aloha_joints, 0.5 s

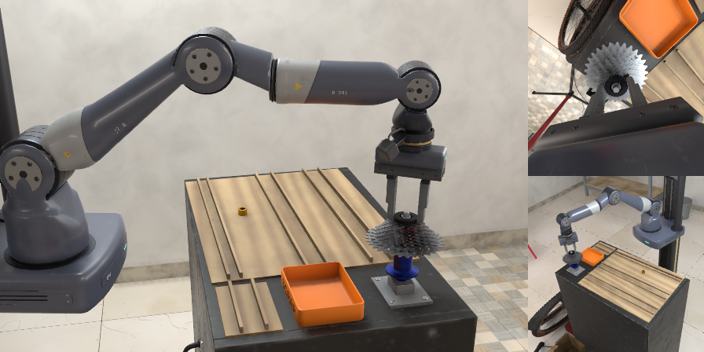R joints 3 64 27 0 89 -73, 709 -37 159, -1 0 -100, -94 34 1, 40. Torso joints 583. Base. Camera 508 -1065 624, -4 93 -36, 100 4 -1
[0.056, 1.125, 0.473, -0.005, 1.551, -1.283, 0.36, 0.583, 0.000, 0.000, 0.000]

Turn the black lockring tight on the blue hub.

[0.056, 1.130, 0.465, -0.001, 1.550, -0.210, 0.28, 0.583, 0.000, 0.000, 0.000]
